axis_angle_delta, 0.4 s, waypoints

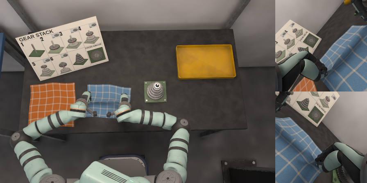R 496 -48 60, 2 0 -100, 99 -11 2, 0, tips 10 32 103, 19 38 104, 4 48 103. L 516 144 59, 2 0 -100, -99 11 -2, 1, tips 12 -29 103, 18 -37 104, 4 -49 103. Base. Camera 183 -89 1399, 27 -3 -96, -4 -100 2

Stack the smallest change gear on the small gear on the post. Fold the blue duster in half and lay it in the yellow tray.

right position: 0.0 0.1 1.2; rotation: -0.99 0.06 -0.08 0.3; thumb: 0.4 1.1 -0.3; index: -0.3 -1.0 -0.5; middle: 0.0 0.1 0.0
left position: 0.0 0.0 1.3; rotation: 0.67 0.10 0.73 0.3; gripper: 0.0; thumb: 0.3 -1.2 -0.4; index: -0.2 0.9 -0.4; middle: 0.0 0.0 0.0
base: 0.0 0.0 0.0
